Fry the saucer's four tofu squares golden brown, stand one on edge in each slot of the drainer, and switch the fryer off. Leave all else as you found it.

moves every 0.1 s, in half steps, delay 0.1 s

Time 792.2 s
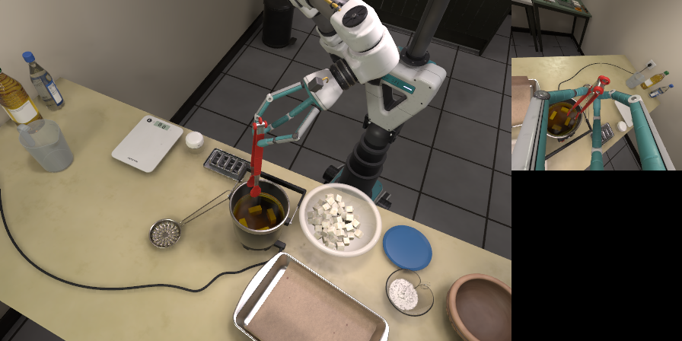C555 R508662385423560477472500596010t500474699i504502698m496503699e534628485

hold
hold
hold
hold
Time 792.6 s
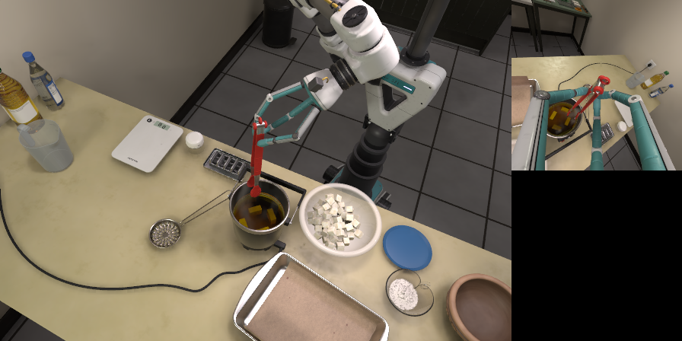C555 R508662385423560477472500596010t500474699i504502698m496503699e534628485

hold
hold
hold
hold
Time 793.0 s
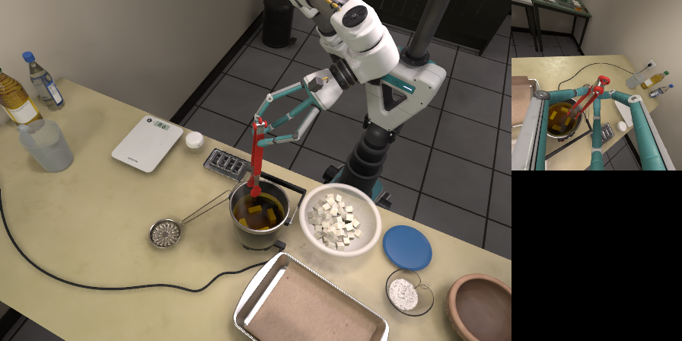C555 R508662385423560477472500596010t500474699i504502698m496503699e534628485

hold
hold
hold
hold
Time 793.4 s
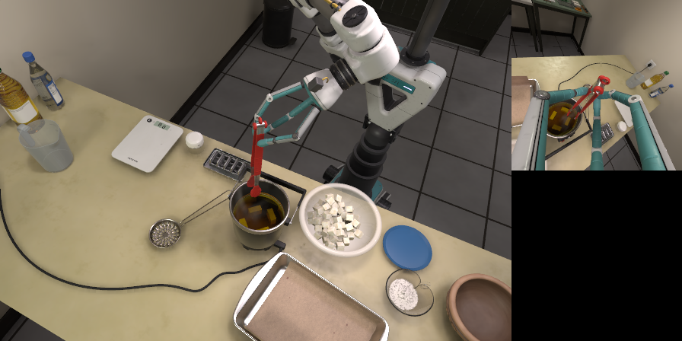C555 R508662385423560477472500596010t500474699i504502698m496503699e534628485

hold
hold
hold
hold
